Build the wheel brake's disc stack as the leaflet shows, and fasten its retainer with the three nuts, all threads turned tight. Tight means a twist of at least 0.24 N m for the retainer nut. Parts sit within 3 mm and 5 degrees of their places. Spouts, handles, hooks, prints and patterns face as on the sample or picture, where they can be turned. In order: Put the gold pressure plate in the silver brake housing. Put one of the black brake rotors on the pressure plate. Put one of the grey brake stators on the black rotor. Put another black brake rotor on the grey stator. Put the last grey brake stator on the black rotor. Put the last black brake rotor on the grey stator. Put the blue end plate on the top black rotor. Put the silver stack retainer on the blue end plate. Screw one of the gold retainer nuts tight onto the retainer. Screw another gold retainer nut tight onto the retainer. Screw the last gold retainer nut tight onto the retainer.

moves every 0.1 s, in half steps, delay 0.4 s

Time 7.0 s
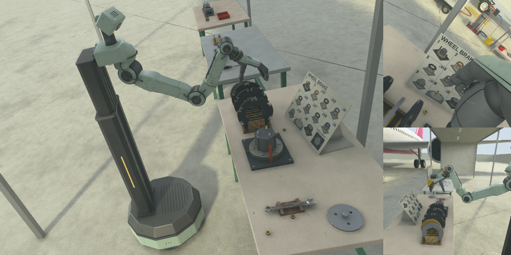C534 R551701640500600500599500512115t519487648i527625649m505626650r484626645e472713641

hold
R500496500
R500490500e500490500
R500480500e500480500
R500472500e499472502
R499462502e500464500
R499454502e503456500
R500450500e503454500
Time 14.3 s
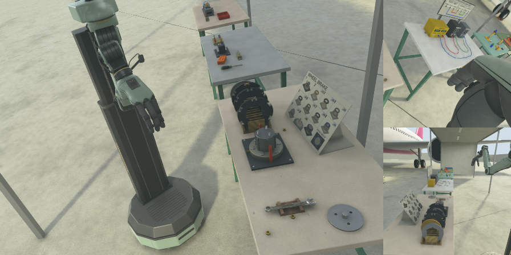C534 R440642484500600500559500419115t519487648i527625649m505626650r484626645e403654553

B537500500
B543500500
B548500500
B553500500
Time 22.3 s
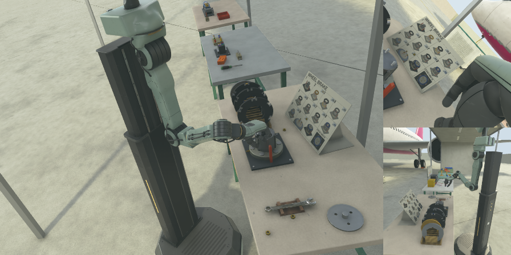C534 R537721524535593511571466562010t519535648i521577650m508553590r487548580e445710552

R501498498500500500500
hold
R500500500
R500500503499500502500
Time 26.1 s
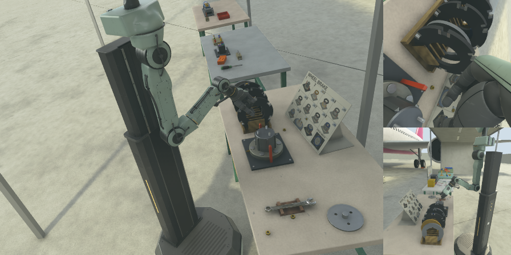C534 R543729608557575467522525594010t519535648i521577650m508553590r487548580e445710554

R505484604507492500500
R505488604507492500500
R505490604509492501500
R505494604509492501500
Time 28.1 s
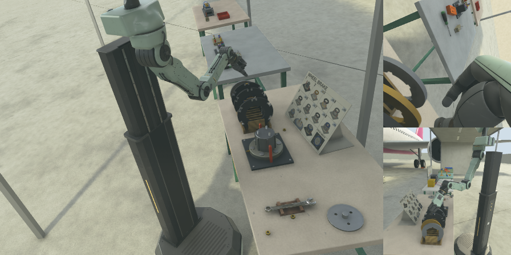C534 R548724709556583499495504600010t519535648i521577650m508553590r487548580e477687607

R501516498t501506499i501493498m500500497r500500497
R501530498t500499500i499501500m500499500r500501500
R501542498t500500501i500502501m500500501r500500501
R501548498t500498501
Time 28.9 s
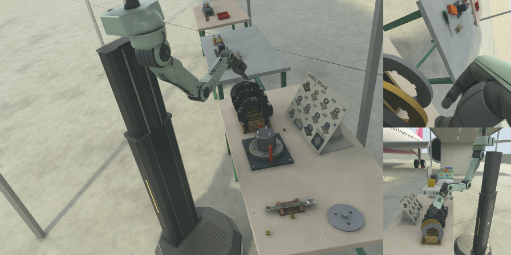C534 R548730709556583500495503600007t519537648i521574650m508552589r486549579e477688606

R498526499
R500518500
R500512500
R500506500
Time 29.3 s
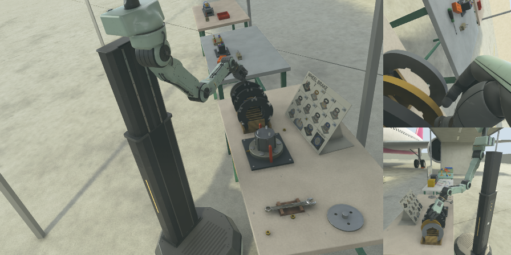C534 R549740709556583500495503600008t520537649i521575650m508553590r487548580e477689606

hold
hold
Rt500505500i500496500
Rt500506500i500494500
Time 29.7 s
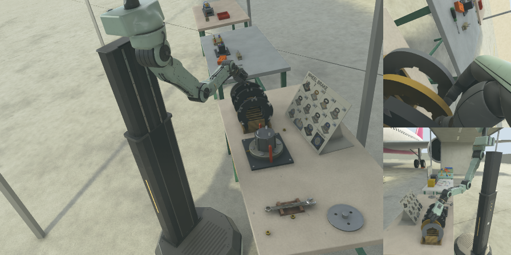C534 R549744709556583500495503600008t520537649i521575650m508553590r487548580e477689606

Rt500506500
Rt500506500i501494500
Rt500505498i501494498
Rt501516494i503483494m500500497r500500497
Rt503528488i505472487m500499496r500500496
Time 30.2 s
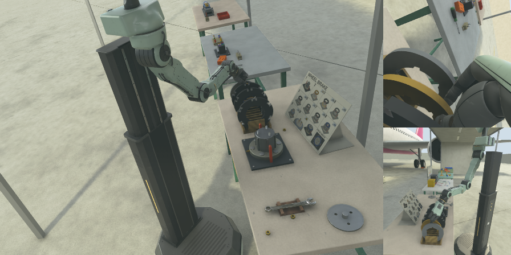C534 R548744709556583500495503600002t520541649i521571651m508553590r487548580e477689606

Rt504532486i506469485
R500498500i506468485m500500496r500500496
R500494500m500500496
R500486500i506469485m500500496r500500497
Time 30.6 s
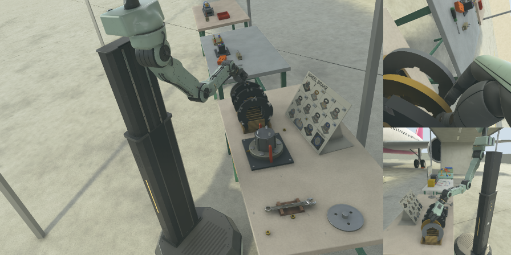C534 R548744709556583500495503600000t520543649i522569650m508553588r487548578e477689606

R500472500m500500496r500501497
R500456500
R498438499501498498500m500500496r500501497
R498422499502498497500
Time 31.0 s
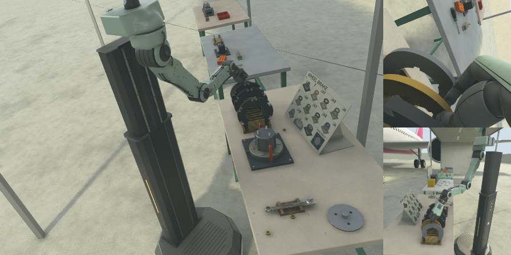C534 R548744709556583500495503600000t520544648i522568650m508552583r487548574e477689606

R498410499502498497500m500500497r500501497
R498398499502498494500
R498392499503498492500m500501498r500501498
R498392499503498495500
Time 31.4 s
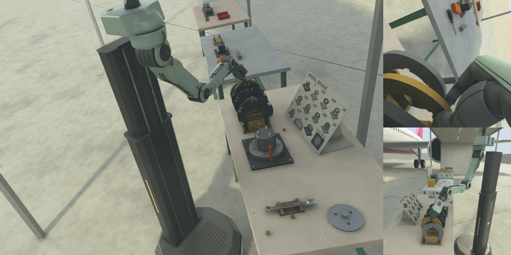C534 R549734709557582502494502600000t520544648i522568650m508552579r487550570e476689605

R498390499503498495500
R499398492502500494500
R498412479502504494500
R500432461503510495500
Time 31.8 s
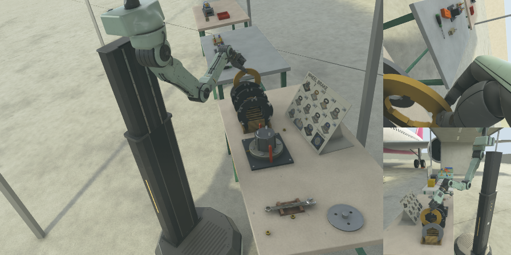C534 R549715709560580504493500600000t520544648i522569650m508553577r486550568e477689606

R503456436502518497500
R503478416498524499500
R505492403498528499500
R507500397500530500500
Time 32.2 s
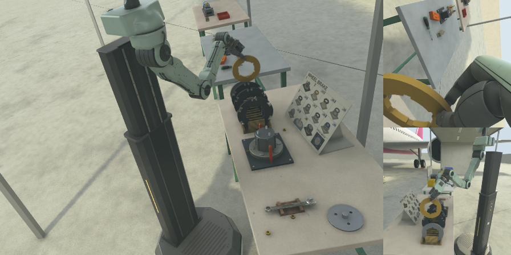C534 R548693707563577506493498600000t520544648i522568650m508553576r486551567e478686608

R506502394500530500500
R506502394497530500500
R507502397497532500500
R507502397498532499500
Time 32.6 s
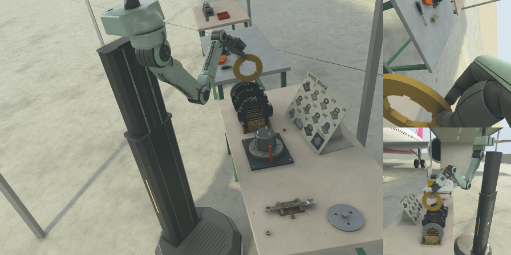C534 R549687689564577497509497600000t520544648i522569650m508553576r486551567e476691602

R506502394498530499500
R506502394497530500500
R506502394497532500500
R508502395498532499500
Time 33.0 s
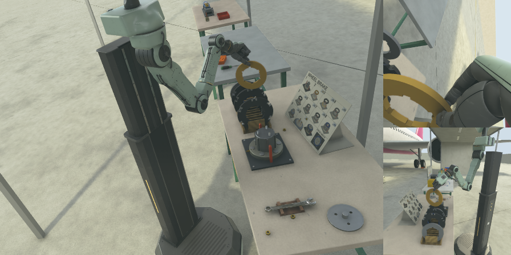C534 R551688663561577481534497594000t520544648i522569650m508553576r486551567e471699590

R508504398498530499500
R508508403501528496500
R506516409506526492500
R504524417510522485500
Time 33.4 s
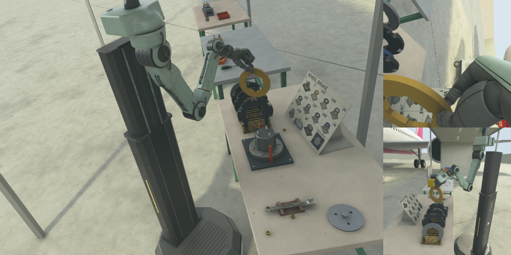C534 R552689639555577468554497584000t520544648i522569650m508553576r486551567e468703581

R502530428515518479500
R501536437520514475500
R501540440521512473500
R501542440521512473500
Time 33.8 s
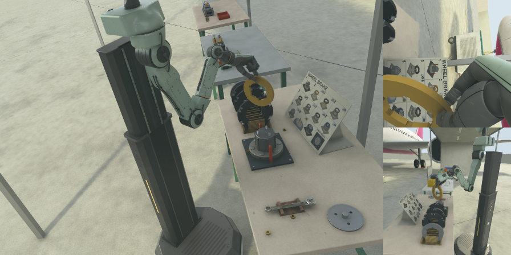C534 R553692618551576461569491572000t519544648i522569650m508553576r486551567e460707569

R501542440522512472500
R502540445520512472500
R500536451517510475500t508530487m500501500r500501500
R499528463514508480500
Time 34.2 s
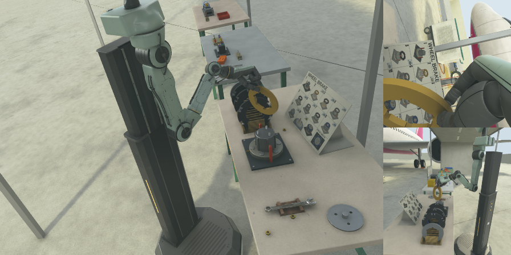C534 R554700604560572466573468561000t518544648i522569650m508553576r486551567e442710551

R500518476509506487500
R499510487506502492500
hold
hold
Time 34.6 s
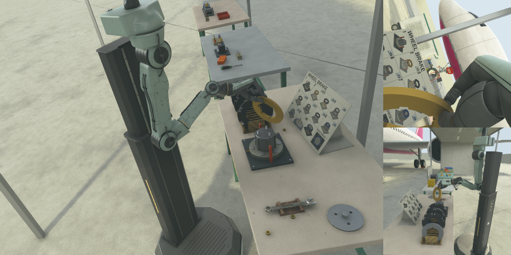C534 R555708593570565471569447548000t516545648i522568650m508554576r486551567e427707540

Rt510530487
R500496500
R502500501501500498500
R503510502503500500500
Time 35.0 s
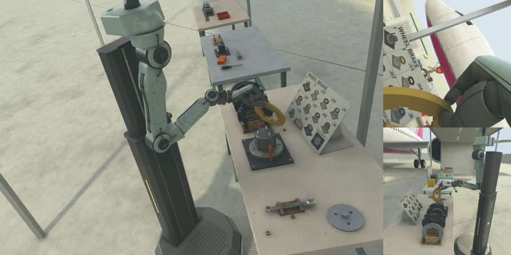C534 R555711590573562472567442545000t516545648i522568650m508554576r486552567e425707539

R507524505506500502500
R511540505507498505500t511530487
R513550506509496504500
R508550503
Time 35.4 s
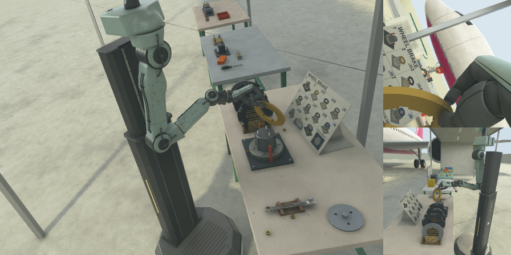C534 R555711590573562472567441545000t517545648i522569650m508554576r486552567e425707539

R495544497507500497500
R482536487507500493500
R475528483508498489500
R474522482508498486500
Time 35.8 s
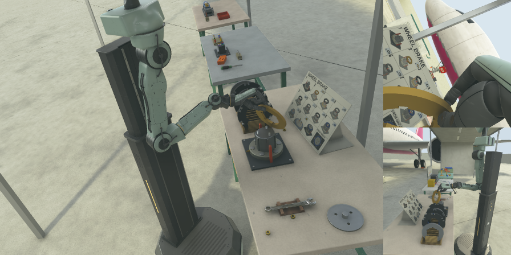C534 R558721592571566477568441543000t517545648i522569650m508554576r486552567e425707541

R474520482509500484500t512530487
R475518483510500485500
R479514485509500487500
R480514483509500487500
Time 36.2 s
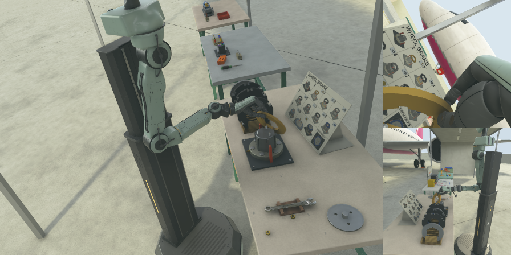C534 R555728590574564480565436540000t517545648i522569650m508554576r486552567e421706538

R480516486509500484500
R478518487510500483500
R478518487513500482500
R480520486513500482500
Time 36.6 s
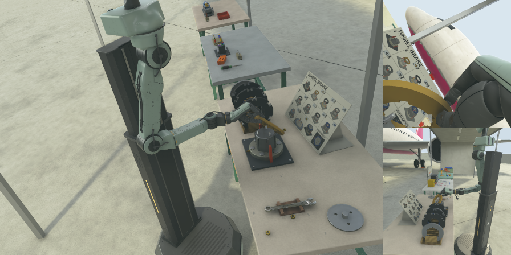C534 R550733586581556485557426536000t520544648i522569650m508554576r486552567e414704535

R480520486510500483500
R482520487509500484500
R484522488510500485500
R485522490509500487500
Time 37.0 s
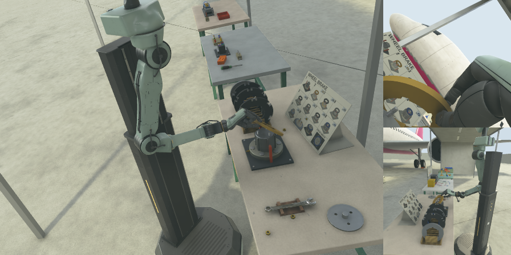C534 R546736583587548489549418530000t521544648i522569650m508554576r486552567e413703534

R484522491506500487500
R487522491505500489500
R489520492507500490500
R489518492506500492500
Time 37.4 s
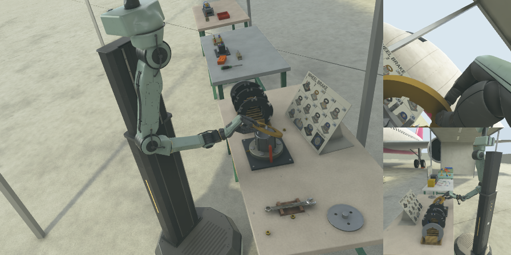C534 R543741581592538492538411524000t521544648i522569650m508554576r486552567e414703535

R489518492502500494500
R490518493501500496500t506531487
R491516496502500497500
R492516497
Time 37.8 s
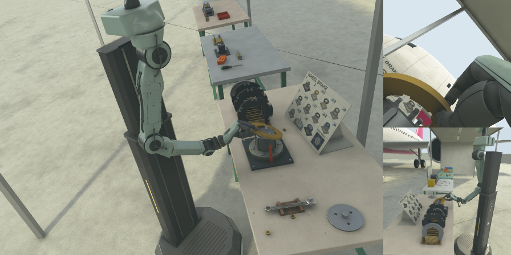C534 R540746579595529494530407519000t522544648i522568650m508554576r486552567e418705538

R492516497
R494516498497500500500
R496516499t504531486
R496518499498500503500
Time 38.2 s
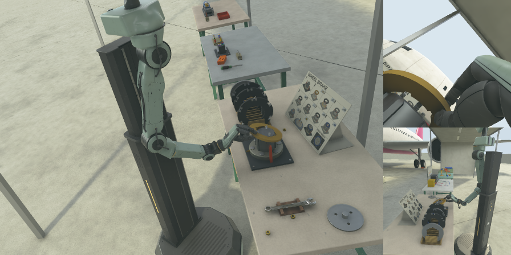C534 R539750578596526495527405518000t523544648i522568650m508554576r486552567e420706539

R497520500498500503500
R498522499498500503500
R500522500498500503500t502531486
R499530502497500505500
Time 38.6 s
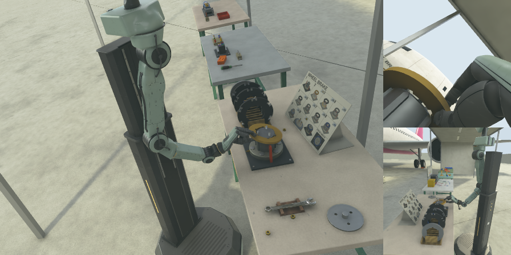C534 R538754578596526495526406519000t524544649i522568650m508554576r486552567e422706540

R499536502495500507500
R503534500
R500534500497500505500
R500534500497500505500
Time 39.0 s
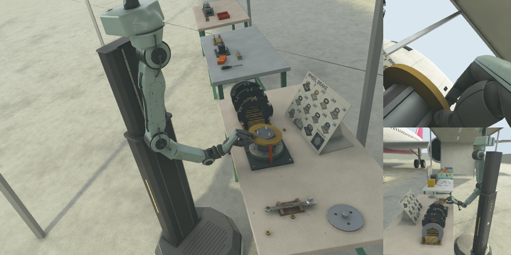C534 R537758577596527495527406521000t524544648i522568650m508554576r486552567e424707542

R500532500497500505500t501532486
R500524500497502505500
R500516500
R500508500
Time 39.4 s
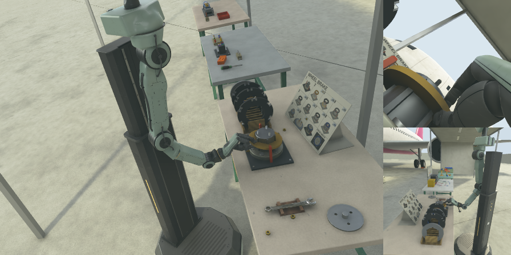C534 R537766578596529494530407523000t524543649i522568650m508554576r486552567e429708545

R500502500500500503500t500532487
hold
hold
R501502498t499528489i504477490
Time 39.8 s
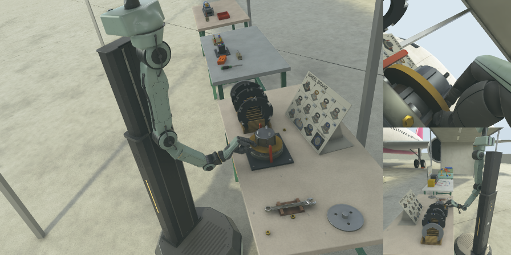C534 R537771578595531493531408524000t524542649i522567650m508554576r486552567e432709546

R500504497499500502500t500511497i502491497
R497504498t499500500i499500500
R494506498t498500500i497501500
R492506494t498500499
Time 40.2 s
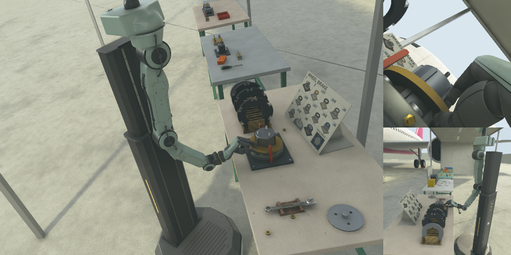C534 R537771578595531493532408524000t524541649i522566649m508554576r486552567e432709546

R487506491t499501499i499501500
R482500487499502502500t499499499i499503499
R479494488497506500500t498494499i499507499m500500502r500499503
R485482497496512499500t496495499i499508500m500498508r500498507
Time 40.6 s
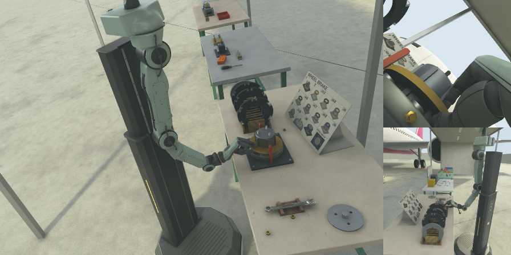C534 R537772577595532493532409524004t525538650i522568650m508554576r486552567e432709546

R492478504494516498500t496497500m500499505r500497508
R496476509493520500500t497501500m500499508r500498508
R498472510490524500500m500500506r500499505
R501470513490526500500m500500506r500500504
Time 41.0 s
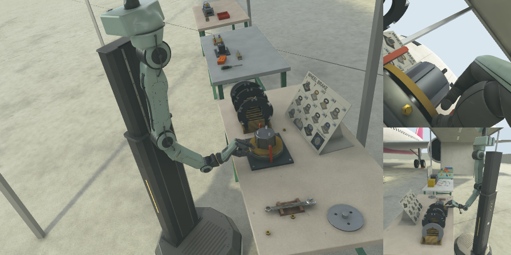C534 R533771575594532490533409525009t523536649i521573649m508554577r487551569e429708543

R501464516489528502500
R502458518487532505500m500500502
R503456520489534509500
R503454520489534512500
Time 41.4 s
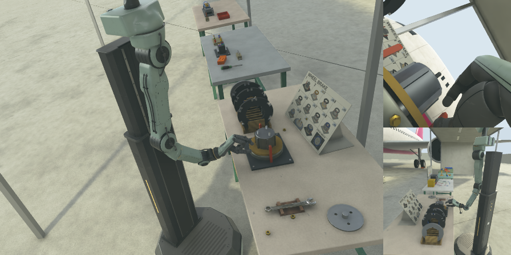C534 R532765576591530473537410525011t520535649i521577650m508552587r487548578e432708539

R504454522488532516500
R508456527490532517500
R512458535491530520500
R519462543493526524500
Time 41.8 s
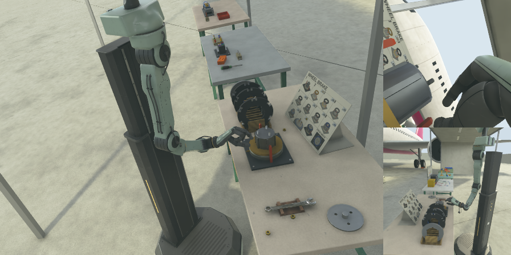C534 R532756579580532449548415522010t520535649i521577650m508552589r487549580e437709540

R521464547495524528500
R523464548495522531500
R523462548497516532500
R521462547499512533500
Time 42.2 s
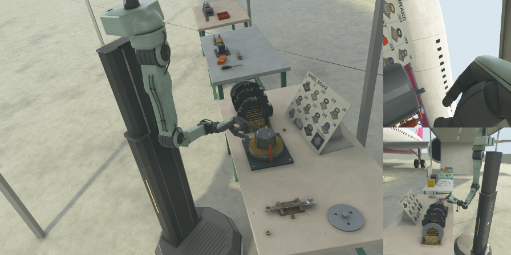C534 R533747585561538430564425515010t520535649i521577650m508552589r487549580e442710549

R519464545500508534500
R520464544502506536500
R522462545502500536500
R520464544503496537500
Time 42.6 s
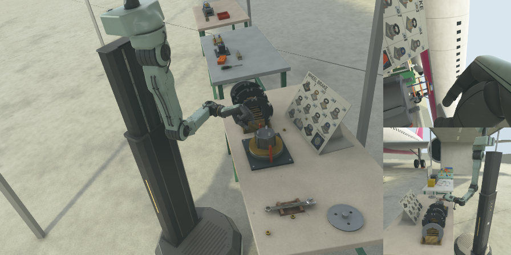C534 R537740595539548422582442506010t520535649i521577650m508552589r487549580e449709562

R514474532503496527500
R505488513
hold
hold
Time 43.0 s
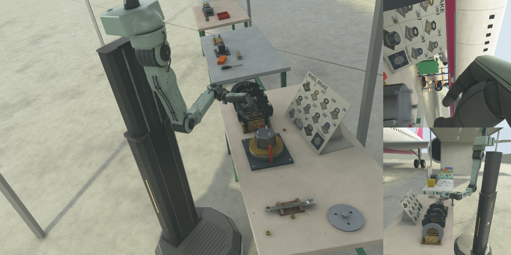C534 R541733604524556421593464503010t520535649i521577650m508552589r487549580e454708571

hold
hold
R509486519501494516500
R515472535505488531500
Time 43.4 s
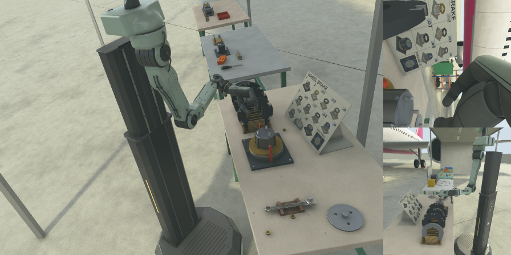C534 R542730608519560422597475504010t520535649i521577650m508552589r487549580e457706575

R516472540507484532500
R512482535506482529500
R508490530508478527500
R504494525509474526500
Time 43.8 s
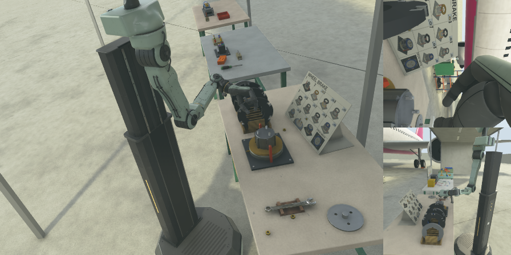C534 R543728611516562423598482507010t520535649i521577650m508552589r487549580e460705578

R503496524508470523500
R504498525508470520500
R503498524509470519500
R503498524508468516500
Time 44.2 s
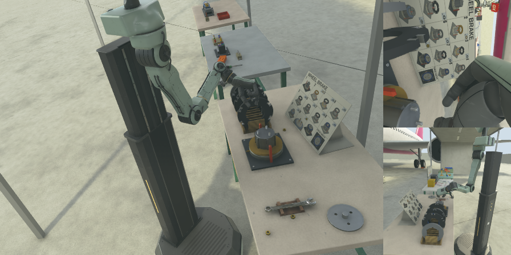C534 R545725619513569429598504522010t520535649i521577650m508552589r487549580e463704581

R504498522508466513500
R502498521509466511500
R502500518509466509500
R502500518508464506500
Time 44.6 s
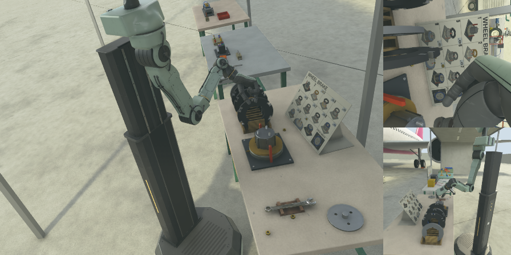C534 R546724624518576437588517544010t520535649i521577650m508552589r487549580e464704579

R501500520508464506500
R502498518509464504500
R502498518510464500500
R500500517510464497500
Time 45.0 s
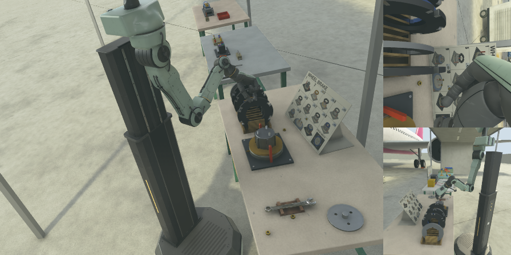C534 R547725630527581447572520567010t520535649i521577650m508552589r487549580e463705576

R500500517508464496500
R501500516509464494500
R501500516510466493500
R501502516509466491500
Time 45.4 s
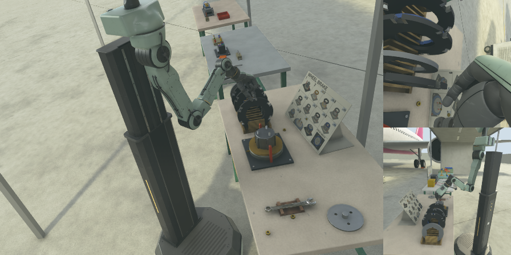C534 R548724634537584460553517583010t520535649i521577650m508552589r487549580e462706573

R501502516510466490500
R502500514511466488500
R501502513509468487500
R501502513508470489500
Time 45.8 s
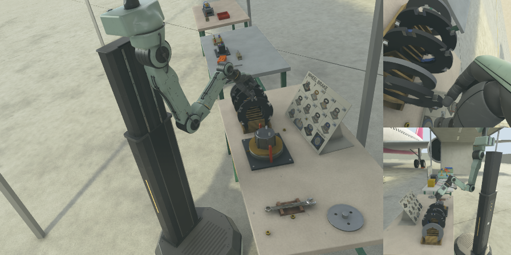C534 R549724639551584479526508596010t520535649i521577650m508552589r487549580e459708567

R500502510507478490500
R501502506506486495500
hold
R502500501500498500500
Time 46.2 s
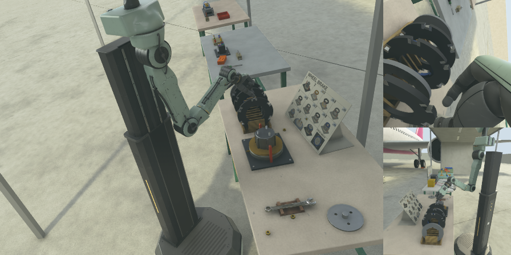C534 R550724643561579499501500600010t520535649i521577650m508552589r487549580e456708563

hold
hold
R498508499t500501500
R498518499t500502500
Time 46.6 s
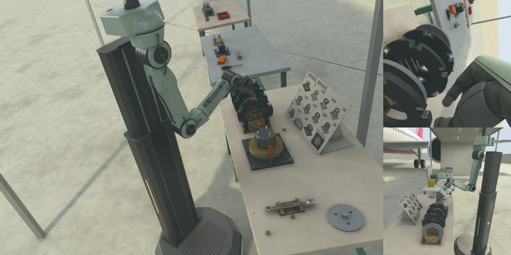C534 R550725645564577508492497600010t520535649i521577650m508552589r487549580e456709562

R500532500t500509498i501493498m500500498r500500498
R500540503t500501500i500499500m499500500r500499500
R499542502t500505499i500496499r500500499
R498538499t501510497i501491498m500500497r500500497
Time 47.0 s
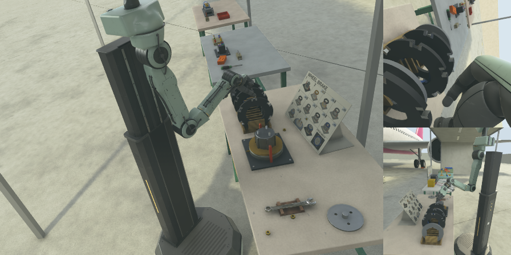C534 R550726645564577507491497600010t520536649i521577650m508552589r487549580e455709562

R498532499t500497501i500501501m500500501r500500501
R500528500t500501500i500499500m501500500r500500501
R498524499t500492502i499505502m500500503r500500503
R502512501t500495501r500500501
